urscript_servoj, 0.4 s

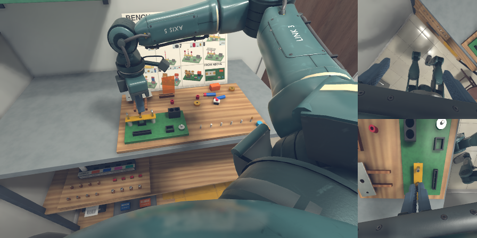R joints 110 45 -112 103 -78 80 -20, 461 -207 102, 0 0 -100, -96 28 0, 6. L joints 147 40 -114 101 133 -98 55, 376 179 340, 0 0 -100, 0 -100 0, 110. Torso joints 333. Base. Head -40 46. Camera 91 -52 442, 53 -45 -72, -65 -76 0
servoj([1.9123, 0.7889, -1.9466, 1.7944, -1.3627, 1.3935, -0.3462]) # right
rq_move(242) # right
servoj([2.5586, 0.6925, -1.9868, 1.7594, 2.3294, -1.7094, 0.9596]) # left
rq_move(0) # left
set_torso([0.333])
set_base([0.000, 0.000, 0.0000])
set_head([-0.7025, 0.8000])

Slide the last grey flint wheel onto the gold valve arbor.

servoj([1.9013, 0.7886, -1.9507, 1.7962, -1.3734, 1.3822, -0.3423]) # right
rq_move(254) # right
set_base([0.000, 0.000, -0.0001])
